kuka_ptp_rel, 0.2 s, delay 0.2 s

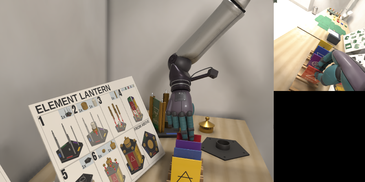R joints 2 32 -2 108 47 62 -121, 423 98 929, -18 5 -98, 3 100 5, 0, tips 15 39 124, 23 53 125, 6 53 125, -10 41 64, -21 39 58. Torso joints 685. Base. Camera 432 821 1255, 20 -94 -26, -98 -21 3

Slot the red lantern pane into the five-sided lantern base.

PTP_REL {A1 -0.02, A2 -0.90, A3 -0.14, A4 -0.18, A5 -0.43, A6 0.81, A7 0.80}
SET_ring({ring_x 0.1, ring_y -0.2, ring_z -1.7})
SET_little({little_x -0.4, little_y -0.1, little_z -1.7})
